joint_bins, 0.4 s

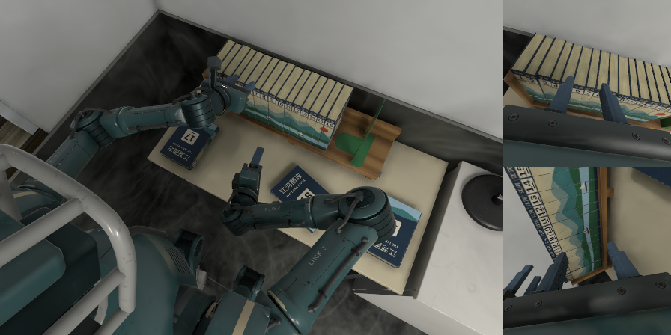R joints 86 26 -129 126 -5 -90 32, 454 -78 921, 92 12 -37, -37 -4 -93, 62. L joints 66 18 -67 101 16 -83 -117, 599 21 1051, 85 -7 -52, -9 -100 0, 41. Torso joints 412. Base. Camera 154 -237 1695, 32 20 -92, 39 -92 -7

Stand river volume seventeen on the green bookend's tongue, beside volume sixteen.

128 128 128 128 128 128 128 143 128 128 128 128 128 128 128 95 128 105 181 118
